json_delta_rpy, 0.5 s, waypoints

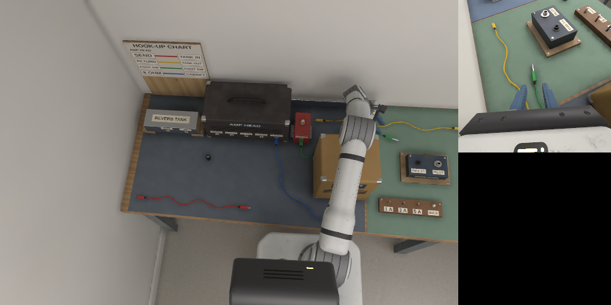R 652 -266 69, -24 -61 -76, -92 38 -1, 32. Base. Camera -47 175 1609, 34 11 -93, 7 -99 -10

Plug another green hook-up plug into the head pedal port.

{"arm": {"position": {"x": -16.4, "y": -41.9, "z": -50.7}, "rotation": {"roll": 0.0, "pitch": 0.2, "yaw": 1.9}}, "base": {"forward": 0.1, "left": 0.0, "turn_left": 0.0}}
